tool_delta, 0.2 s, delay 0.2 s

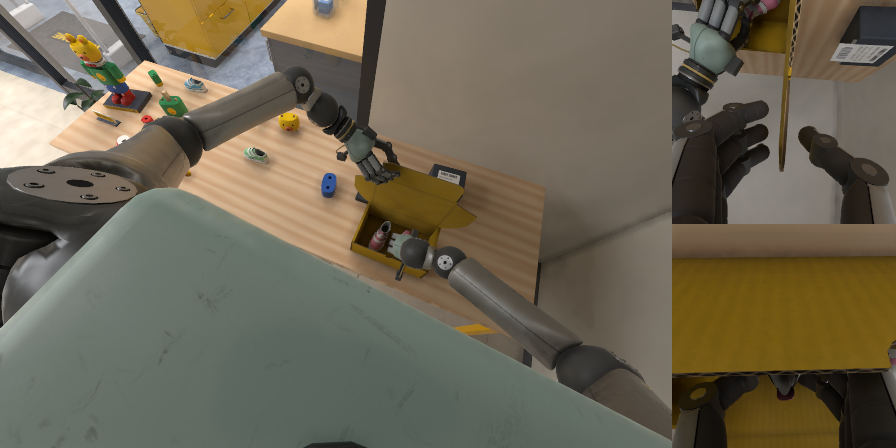R 228 812 298, 15 90 41, -95 0 33, 25, tips 0 -22 145, 23 19 146, 0 20 146, -23 18 146. L 148 569 427, 77 54 -34, 39 1 92, 27, tips 0 23 145, 23 -23 146, 0 -22 146, -23 -20 146. Base. Camera 849, 0 91 42, 100 0 0

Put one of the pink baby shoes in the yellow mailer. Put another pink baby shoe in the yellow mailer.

R505500509500500500485t500511496i500496499m500491497r500497499 L500499504500500500487t500492500i500506500m500506500r500506500 B500500500
